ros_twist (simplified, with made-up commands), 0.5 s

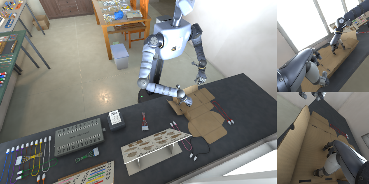R 491 -54 16, 0 1 -100, 35 94 1, 54, tips 16 -3 124, 16 88 125, 6 44 71, -10 41 63, -21 40 57. L 383 144 94, 31 -45 -84, -76 41 -50, 30, tips 16 -16 107, 16 -78 107, 6 -44 74, -10 -40 66, -21 -39 60. Base. Camera 848 -732 1012, -54 28 -80, 44 90 2

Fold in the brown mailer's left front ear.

right_twist: {linear: {x: 0.000, y: 0.000, z: 0.000}, angular: {x: 0.00, y: 0.00, z: 0.00}}
right_gripper: {position: 0.039}
right_thumb: {thumb_x: 0.000, thumb_y: 0.000, thumb_z: 0.000}
right_index: {index_x: 0.000, index_y: 0.000, index_z: 0.000}
right_middle: {middle_x: 0.000, middle_y: 0.000, middle_z: 0.000}
right_ring: {ring_x: 0.000, ring_y: 0.000, ring_z: 0.000}
right_little: {little_x: 0.000, little_y: 0.000, little_z: 0.000}
left_twist: {linear: {x: 0.049, y: 0.011, z: -0.095}, angular: {x: 0.01, y: 0.03, z: -0.05}}
left_gripper: {position: 0.030}
left_thumb: {thumb_x: 0.000, thumb_y: 0.000, thumb_z: 0.000}
left_index: {index_x: 0.000, index_y: 0.000, index_z: 0.000}
left_middle: {middle_x: 0.000, middle_y: 0.000, middle_z: 0.000}
left_ring: {ring_x: 0.000, ring_y: 0.000, ring_z: 0.000}
left_little: {little_x: 0.000, little_y: 0.000, little_z: 0.000}
cmd_vel: {linear: {x: 0.000, y: 0.000}, angular: {z: 0.000}}
